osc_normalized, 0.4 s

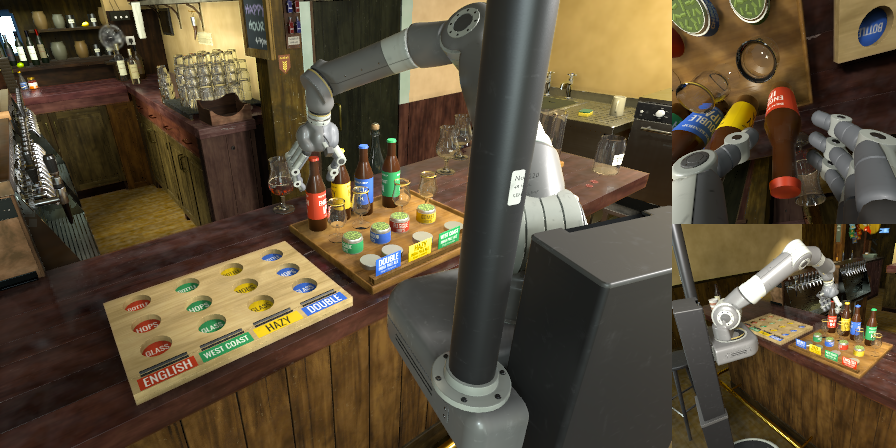R 765 131 174, 27 5 -96, -1 100 5, 67, tips 0 -46 176, 30 44 178, 0 44 178, -30 44 178. Base. Camera -376 403 622, 85 -25 -46, -29 -95 -4

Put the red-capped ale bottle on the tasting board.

[0.004, 0.000, -0.232, 0.000, 0.000, 0.000, 0.19, 0.000, 0.033, 0.000, 0.000, -0.021, 0.000, 0.000, -0.021, 0.000, 0.000, -0.021, 0.000, 0.000, 0.000, 0.000]
